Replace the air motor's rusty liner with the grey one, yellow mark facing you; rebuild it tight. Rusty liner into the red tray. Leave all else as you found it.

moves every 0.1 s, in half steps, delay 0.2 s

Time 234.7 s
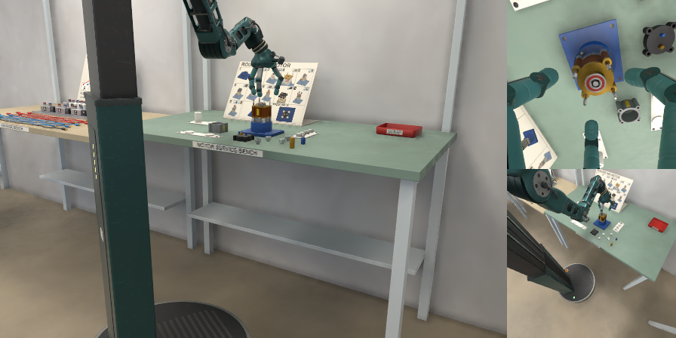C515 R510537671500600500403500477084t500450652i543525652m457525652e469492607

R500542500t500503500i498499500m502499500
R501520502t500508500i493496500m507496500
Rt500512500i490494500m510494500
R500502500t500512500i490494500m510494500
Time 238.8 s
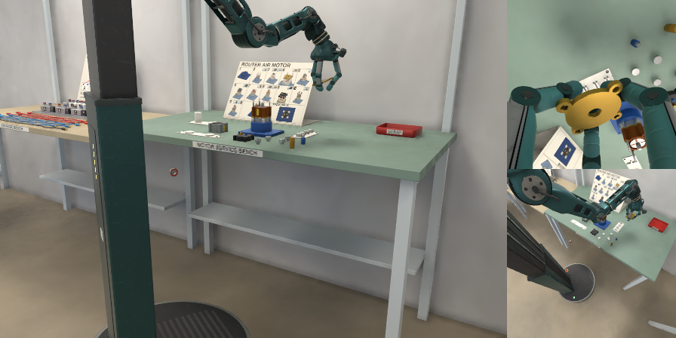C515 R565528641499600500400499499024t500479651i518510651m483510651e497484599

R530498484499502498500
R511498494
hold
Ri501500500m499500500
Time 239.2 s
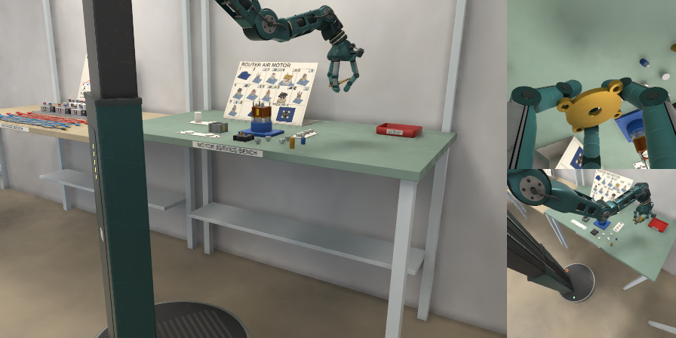C515 R576528634500600500400500503026t500478652i519511652m482510651e505478597

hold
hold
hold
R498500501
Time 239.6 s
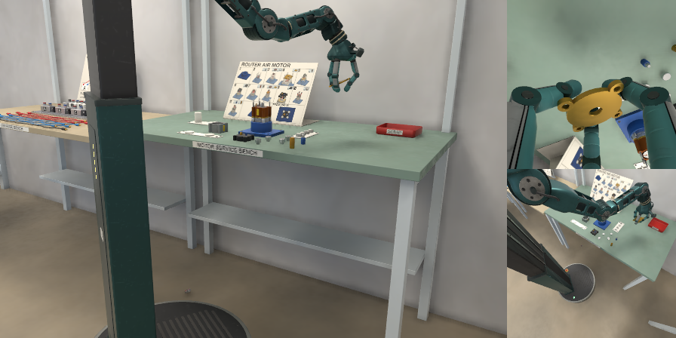C515 R576528634500600500400500503028t500478652i520511652m481511651e505478597

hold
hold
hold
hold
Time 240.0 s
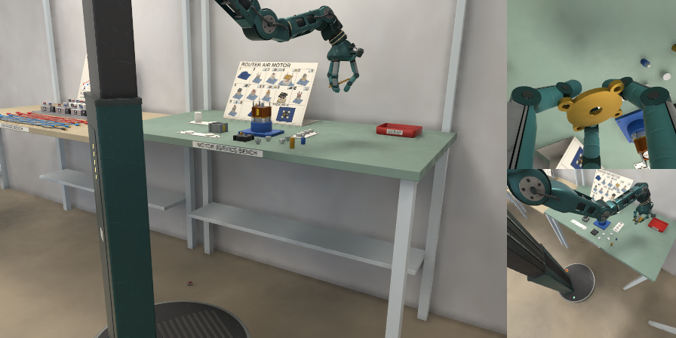C515 R576529635500600500400500503028t500478652i520511652m481511652e505478597

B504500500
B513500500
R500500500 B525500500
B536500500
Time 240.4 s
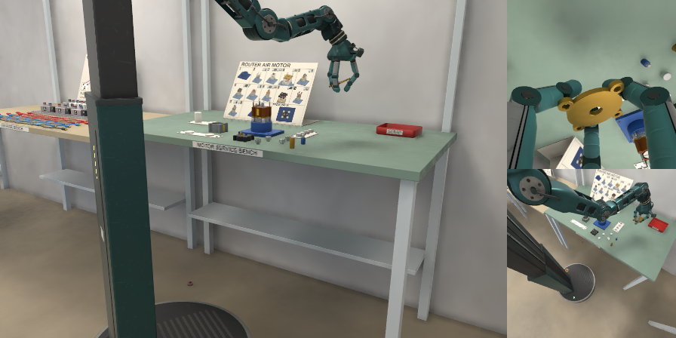C515 R577528635500600500400500503028t500478652i520511652m481511652e505478597

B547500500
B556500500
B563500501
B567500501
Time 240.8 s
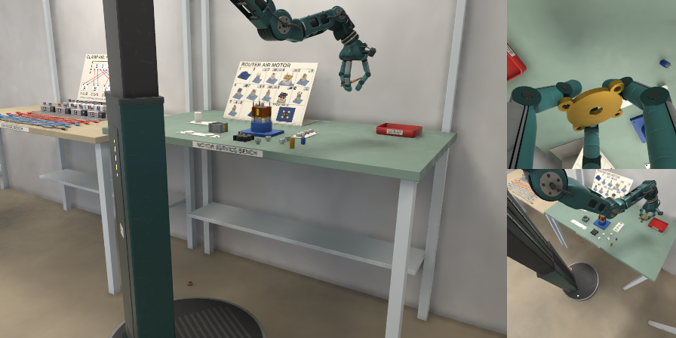C515 R591528641500600500400500503028t500478652i520512652m481511652e517479603

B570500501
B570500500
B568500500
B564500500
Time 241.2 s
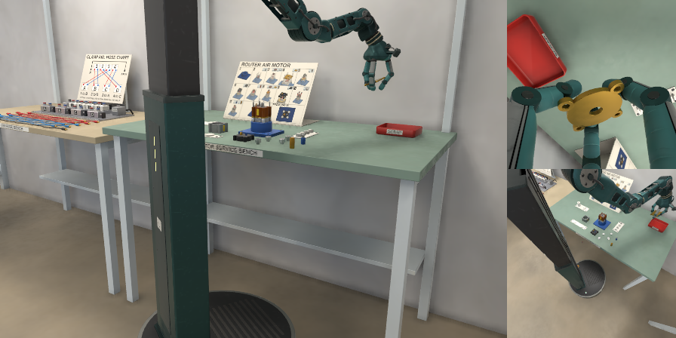C515 R616528654500600500400500503028t500478652i520512652m481511652e541479615

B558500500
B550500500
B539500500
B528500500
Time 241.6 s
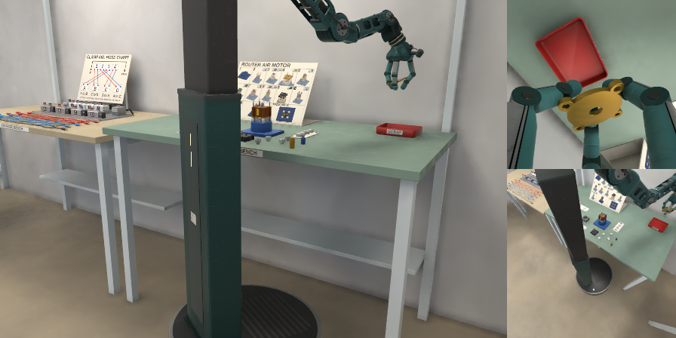C515 R639529665500600500400500503028t500478652i520512652m481511652e565478627

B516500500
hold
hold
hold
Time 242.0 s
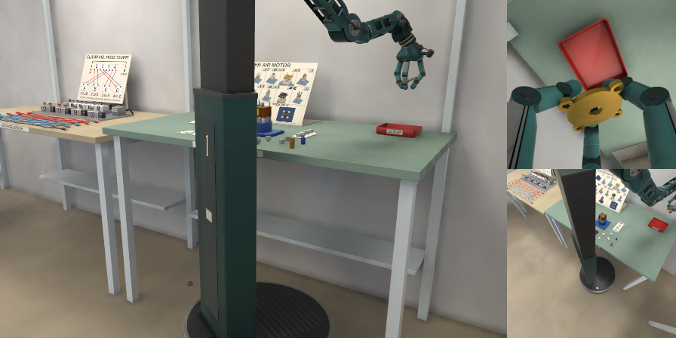C515 R648529670500600500400500502028t500478652i520512652m481511652e576478632

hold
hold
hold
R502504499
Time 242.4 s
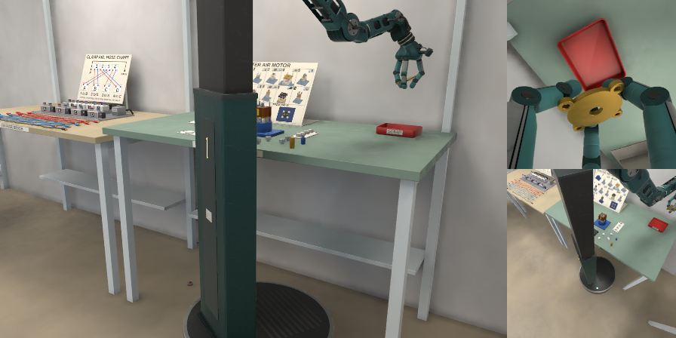C515 R647528669500600500400500502028t500478652i520512652m481511652e576479632

R497512499e500514500
R497528499e500532500
R498544501e500546500
R501554502e500548500
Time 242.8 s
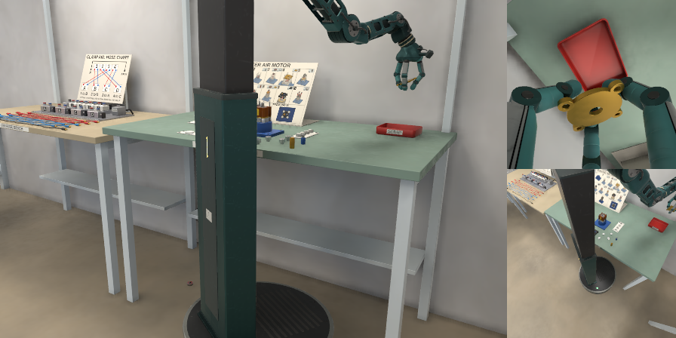C515 R647531670500600500400500503028t500478652i520512652m481511652e576479632

R503556501e500546500
R500550500e500546500
R499544498e500546500
R499542498e500546500
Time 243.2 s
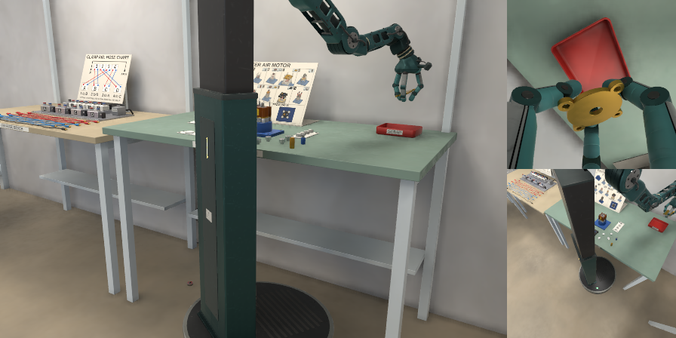C515 R648542670500600500400500503028t500478652i520512652m481511652e576489632

R499538498e500544500
R500528500e501540502
hold
hold
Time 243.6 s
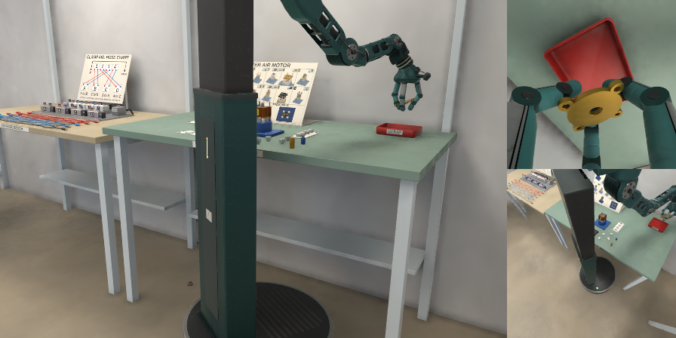C515 R647550669500600500400500503028t500478652i520512652m481511652e576498632

hold
hold
hold
R492502503
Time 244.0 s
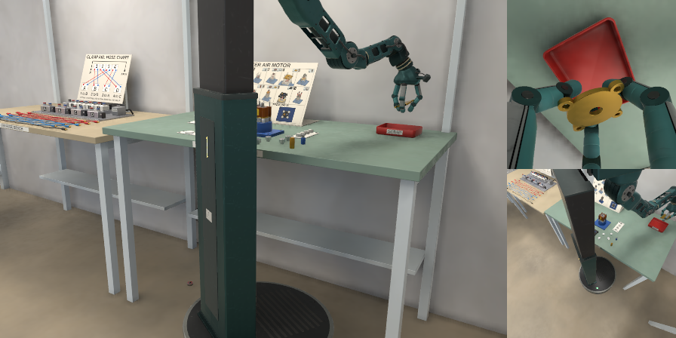C515 R647551670500600500400500502028t500478652i520512652m481511652e576501632

R483502506
R466502513
R451504518
R434508524
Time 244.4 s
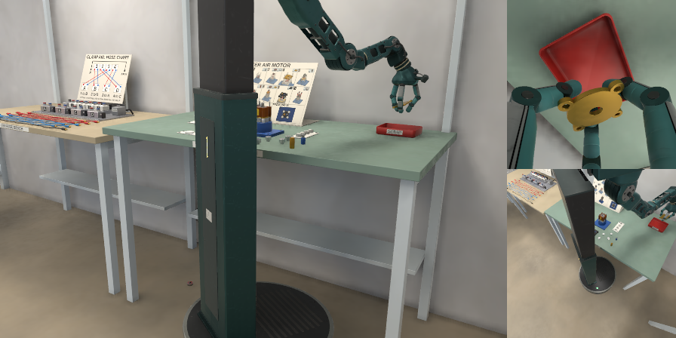C515 R646551670500600500400500502028t500478652i520512652m481511652e575502632

R425508529
R420508531
R418508532
R418512532
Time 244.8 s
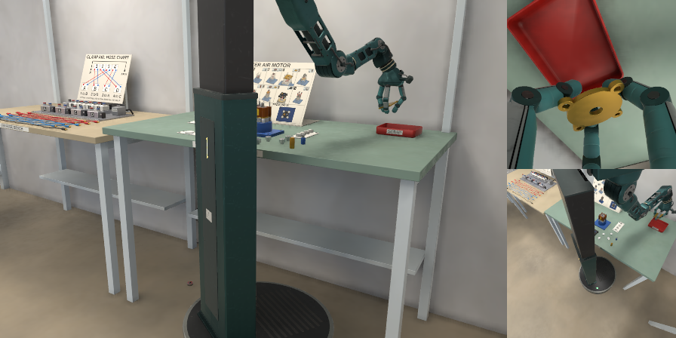C515 R632553676501600500400501502028t500478652i520512652m481511652e567508633

R422514530
R429528528
R440542522
R459556516
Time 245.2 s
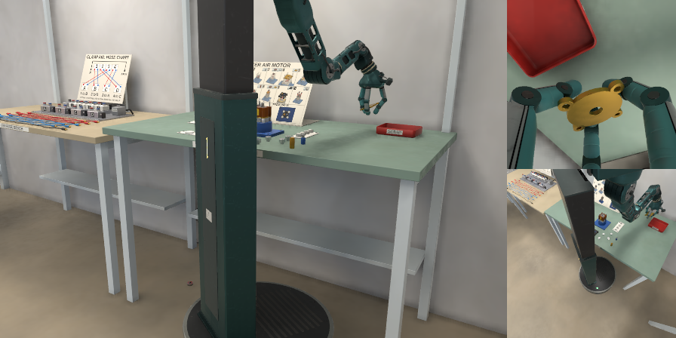C515 R615555682501600500400501503028t500478652i520512652m481511652e557514634

R478562510
R491556503
R496544501
R500528500
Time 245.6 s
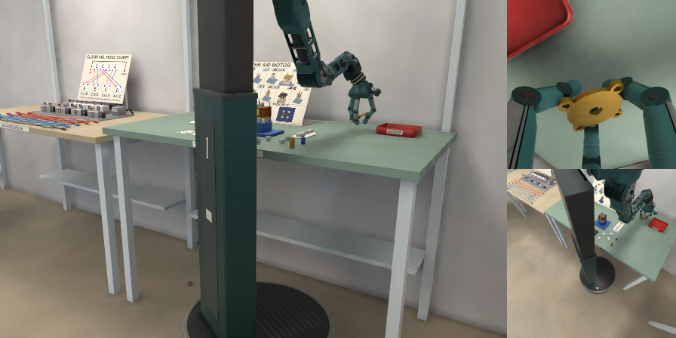C515 R608567685500600500400500503028t500478652i520512652m481511652e551517633

R500520500
Rt500496501i503502501m497502501
Rt500489501i508505501m491505501
Rt500486501i512507501m488507501
